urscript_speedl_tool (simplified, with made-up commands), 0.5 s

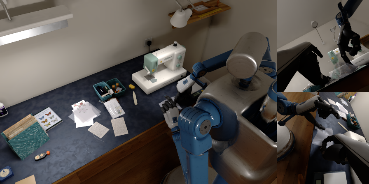R 403 1294 1243, 22 97 5, -96 23 -17, 0, tips 46 111 134, 41 157 172, 8 57 91, -14 53 84, -31 54 77. L 239 1252 1147, -38 15 91, 6 99 -13, 68, tips 21 -5 177, 21 -127 178, 9 -62 106, -14 -57 94, -30 -55 84. Camera 1328, 2 70 71, 100 -3 0

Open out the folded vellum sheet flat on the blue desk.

right: speedl(in_tool([0.006, 0.013, -0.003, 0.00, 0.00, 0.00]), a=5)
right: rq_move(255)
right: set_thumb([0.000, 0.000, 0.000])
right: set_index([0.000, 0.000, 0.000])
right: set_middle([0.000, 0.000, 0.000])
right: set_ring([0.000, 0.000, 0.000])
right: set_little([0.000, 0.000, 0.000])
left: speedl(in_tool([0.000, 0.000, 0.000, 0.00, 0.00, 0.00]), a=5)
left: rq_move(122)
left: set_thumb([0.000, 0.000, 0.000])
left: set_index([0.000, 0.000, 0.000])
left: set_middle([0.000, 0.000, 0.000])
left: set_ring([0.000, 0.000, 0.000])
left: set_little([0.000, 0.000, 0.000])
